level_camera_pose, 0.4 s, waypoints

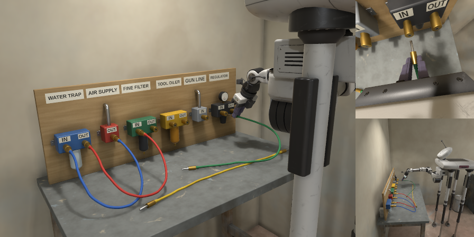R 264 331 1341, -30 85 44, 82 0 57, 14. Base. Camera 488, -1 24 97, 100 4 0
R566583585470585544582500557014 B500500500

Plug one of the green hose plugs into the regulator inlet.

R565582587471586542582500557000
